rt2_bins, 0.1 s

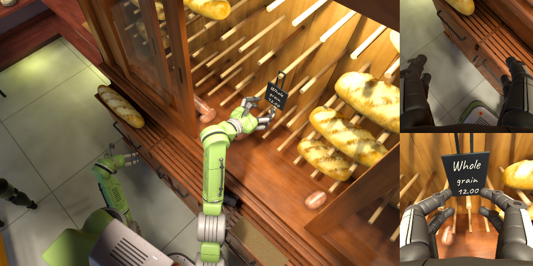R 707 5 482, 94 -16 -31, -18 -98 -4, 45, tips 18 -31 146, 18 31 147, -18 31 147, -18 -31 147. L 355 527 45, 47 35 -81, 61 -79 1, 126, tips 18 74 147, 18 -74 147, -18 -74 147, -18 74 147. Camera 125 -204 1330, 38 34 -86, 60 -80 -5

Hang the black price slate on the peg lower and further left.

0 130 128 129 126 128 128 163 128 128 128 128 128 128 128 128 128 128 128 128 128 128 128 128 128 128 0 128 128 128 128 128 128 128 128 128 128 128 128
